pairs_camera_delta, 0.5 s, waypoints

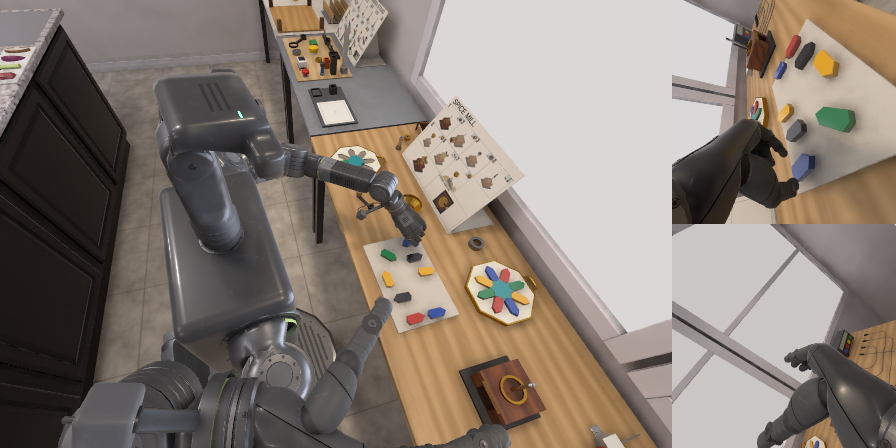R 74 116 241, 79 -48 37, 60 68 -41, 96, tips 15 -12 123, 21 106 124, 4 106 125, -13 107 122, -28 104 102. L 247 43 999, 37 34 86, -46 -74 49, 19, tips 14 -23 124, 15 -71 125, 6 -43 74, -10 -40 66, -21 -39 60. Base. Camera 1695, 6 -58 -82

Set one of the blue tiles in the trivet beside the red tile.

R: position x=+0 y=+0 z=+0 | L: position x=-2 y=+15 z=+20 rotation rx=+0.0 ry=+0.0 rz=+0.1 grip=-6 thumb thumb_x=+0 thumb_y=-2 thumb_z=+0 index index_x=+0 index_y=+4 index_z=+0 middle middle_x=+0 middle_y=+0 middle_z=+0 little little_x=+0 little_y=+0 little_z=+0 | base forward=+0 left=+0 turn_left=+0.0
